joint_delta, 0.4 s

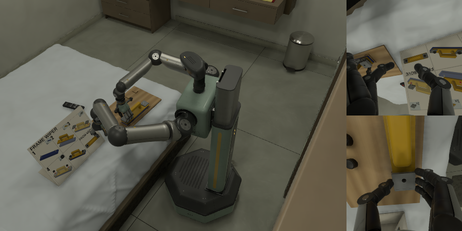R joints 109 -4 -130 71 -56 31 1, 591 8 68, -3 0 -100, -97 22 3, 45, tips 0 -32 145, 23 31 147, 0 31 146, -23 31 146. L joints 125 50 -123 102 -64 16 16, 588 275 197, 22 -17 -96, 60 80 -1, 44, tips 0 32 145, 23 -102 129, 0 -30 146, -23 -102 129. Torso joints 451. Base. Camera -367 1257 1648, 30 -63 -72, -92 -39 -3

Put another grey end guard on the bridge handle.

R470502515484483475483485t500512497i500493499m500492499r500492499 L499500500500501499500501t500500500i500500500m500499500r500500500 T501 B500500500
